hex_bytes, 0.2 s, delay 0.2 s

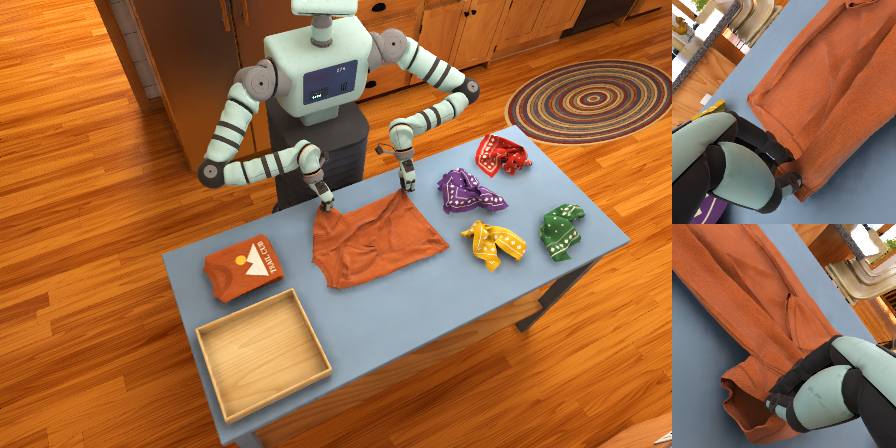R -2 1200 894, -3 100 4, 58 5 -81, 0, tips 15 40 102, 16 48 105, 3 41 102. L 273 1212 990, 0 100 1, -43 -1 90, 0, tips 14 -38 101, 18 -49 105, 3 -45 103. Base. Camera 2098, 2 82 57, 100 -3 0

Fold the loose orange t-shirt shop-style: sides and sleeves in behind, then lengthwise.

80E7BF838851813800FFF8008008008008008008008008007F883A8397CA7F9800FFF800800800800800800800800800800800800
